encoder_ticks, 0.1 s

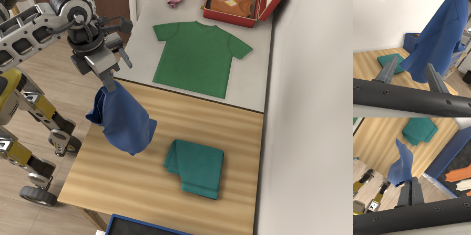R joints 132 11 -108 60 118 -96 -7, 521 -72 1274, 23 -4 -97, 77 -60 21, 3. L joints 48 70 -65 132 0 -17 72, 461 123 1089, 73 -67 -14, -67 -74 0, 60. Torso joints 453. Base. Camera 729 -440 1836, -5 50 -86, 97 23 8
3546,2170,823,2736,3391,957,1970,3,2596,2850,1311,3547,2046,1851,2869,60,453,0,0,2048

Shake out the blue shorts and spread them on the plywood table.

3541,2177,825,2732,3413,947,2054,0,2595,2851,1312,3548,2045,1851,2869,60,453,0,0,2048
